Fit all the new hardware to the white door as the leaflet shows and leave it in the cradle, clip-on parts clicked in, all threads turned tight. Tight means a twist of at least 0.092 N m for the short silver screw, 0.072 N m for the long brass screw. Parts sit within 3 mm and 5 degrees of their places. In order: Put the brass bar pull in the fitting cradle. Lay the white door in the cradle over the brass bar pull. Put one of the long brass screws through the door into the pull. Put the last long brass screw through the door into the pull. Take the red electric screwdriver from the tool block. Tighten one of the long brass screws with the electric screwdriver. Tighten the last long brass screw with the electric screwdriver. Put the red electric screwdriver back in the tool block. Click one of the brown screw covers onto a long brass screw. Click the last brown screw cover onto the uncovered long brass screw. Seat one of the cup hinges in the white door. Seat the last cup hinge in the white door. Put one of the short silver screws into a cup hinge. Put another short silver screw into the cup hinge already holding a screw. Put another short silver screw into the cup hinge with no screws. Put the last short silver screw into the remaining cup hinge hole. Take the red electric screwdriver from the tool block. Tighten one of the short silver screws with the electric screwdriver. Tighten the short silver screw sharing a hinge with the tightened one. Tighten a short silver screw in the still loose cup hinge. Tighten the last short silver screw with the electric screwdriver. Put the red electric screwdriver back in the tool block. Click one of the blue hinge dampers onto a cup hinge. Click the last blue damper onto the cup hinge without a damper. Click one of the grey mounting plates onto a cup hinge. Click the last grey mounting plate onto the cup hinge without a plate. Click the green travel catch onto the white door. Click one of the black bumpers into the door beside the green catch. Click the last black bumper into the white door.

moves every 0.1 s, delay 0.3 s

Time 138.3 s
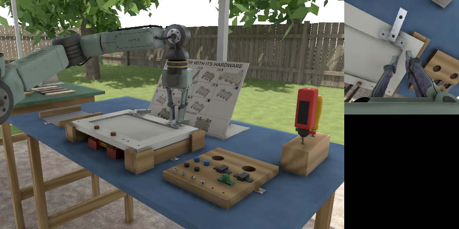C515 R506564474500600500596500472020e418513494

R499502476500480500500
R499503477500481500500
R498503476499481500500e505492495
R498503476499481500500e506495496
R498503476500481500500e509506499
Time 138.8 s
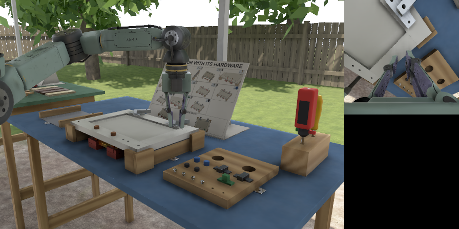C515 R505566461500600501600500509020e420510492

R499503476500481500500e510508499
R499503476500481500500e509500496
R498503476500481500500e508494494
R498503476499481500500
R499503477499481500500e511504497
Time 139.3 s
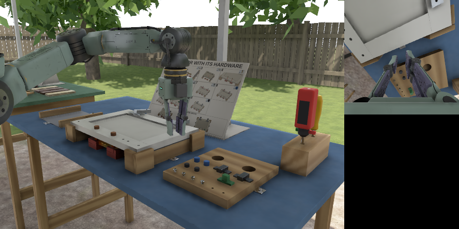C515 R504567448500600501590499544020e425510490

R499503477500481500500e513510498
R499503477500481500500e512503495
R498503477500481500500e510496493
R498504477500481500500e510493492
R499506480500482500500e510499494
